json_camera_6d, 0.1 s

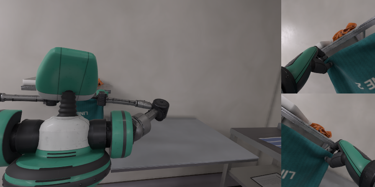R -292 46 1067, -28 53 80, -7 -84 53, 3, tips 15 42 122, 22 60 126, 5 61 126, -13 55 122, -28 56 109. L -497 38 1010, -17 52 84, 16 86 -49, 0, tips 19 -44 123, 16 -60 126, 4 -56 125, -13 -50 122, -27 -53 109. Base. Camera 1354, 9 -98 -19
{"right": {"position": [-0.292, 0.046, 1.067], "rotation": [-0.958, -0.093, -0.270, -0.068, -0.843, 0.534], "gripper": 0.003, "thumb": [0.015, 0.042, 0.122], "index": [0.022, 0.060, 0.126], "middle": [0.005, 0.061, 0.126], "ring": [-0.013, 0.055, 0.122], "little": [-0.028, 0.056, 0.109]}, "left": {"position": [-0.497, 0.038, 1.010], "rotation": [0.972, -0.049, 0.231, 0.160, 0.855, -0.493], "gripper": 0.000, "thumb": [0.019, -0.044, 0.123], "index": [0.016, -0.060, 0.126], "middle": [0.004, -0.056, 0.125], "ring": [-0.013, -0.050, 0.122], "little": [-0.027, -0.053, 0.109]}, "base": [0.000, 0.000, 0.000]}

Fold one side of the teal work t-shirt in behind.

{"right": {"position": [-0.292, 0.046, 1.067], "rotation": [-0.958, -0.094, -0.270, -0.068, -0.843, 0.533], "gripper": 0.000, "thumb": [0.019, 0.069, 0.109], "index": [0.020, 0.041, 0.118], "middle": [0.005, 0.050, 0.121], "ring": [-0.013, 0.053, 0.121], "little": [-0.028, 0.056, 0.109]}, "left": {"position": [-0.497, 0.038, 1.010], "rotation": [0.972, -0.050, 0.232, 0.161, 0.856, -0.492], "gripper": 0.000, "thumb": [0.020, -0.070, 0.109], "index": [0.019, -0.038, 0.117], "middle": [0.004, -0.048, 0.121], "ring": [-0.013, -0.050, 0.122], "little": [-0.027, -0.053, 0.109]}, "base": [0.009, 0.000, 0.002]}
